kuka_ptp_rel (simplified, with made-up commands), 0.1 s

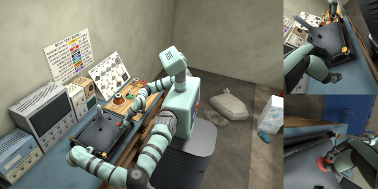R joints 70 3 -63 111 59 -107 14, 365 175 942, 72 -5 -69, -18 95 -25, 6, tips 13 29 104, 19 47 106, 5 48 105. L joints -8 88 16 96 150 -90 -43, 378 465 953, -1 0 -100, -37 93 0, 36, tips 13 -15 104, 20 -63 106, 6 -64 105. Torso joints 223. Base. Camera -99 873 1868, 32 -71 -63, -91 -41 0

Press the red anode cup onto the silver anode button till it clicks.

R: PTP_REL {A1 0.55, A2 -1.52, A3 -0.37, A4 -2.32, A5 -0.91, A6 1.18, A7 -0.43}
R: GRIP(0.0)
